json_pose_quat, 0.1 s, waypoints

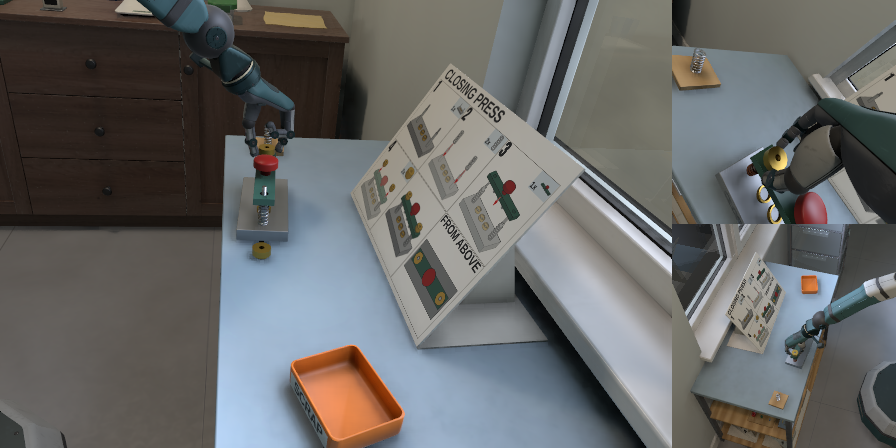R 696 -4 96, 0 0 -100, 100 -3 0, 22, tips 13 19 125, 17 67 126, 7 45 74. Camera 287 -837 502, 49 71 -51, 85 -51 10
{"arm": {"position": [0.696, -0.004, 0.096], "rotation": [0.000, 0.717, 0.697, -0.001], "gripper": 0.022, "thumb": [0.013, 0.019, 0.125], "index": [0.017, 0.067, 0.126], "middle": [0.007, 0.045, 0.074]}}

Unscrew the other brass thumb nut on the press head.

{"arm": {"position": [0.696, -0.003, 0.097], "rotation": [0.000, 0.719, 0.695, 0.002], "gripper": 0.001, "thumb": [0.014, 0.036, 0.123], "index": [0.017, 0.051, 0.122], "middle": [0.007, 0.044, 0.073]}}
